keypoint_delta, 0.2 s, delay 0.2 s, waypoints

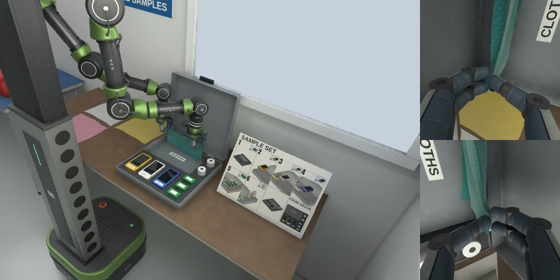R 25 865 1152, 24 90 37, 49 -45 75, 0, tips 0 -7 142, 12 8 144, -12 9 145. L -146 864 1267, 24 90 37, -49 44 -75, 0, tips 0 5 142, 12 -8 144, -12 -8 144. Base. Camera 982, 5 59 81, 100 -9 0

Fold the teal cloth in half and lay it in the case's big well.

R493510491496505491496507491t500514493i500489495m500488495 L494511491494503491494505491t500486492i500513494m500511495 B500501500
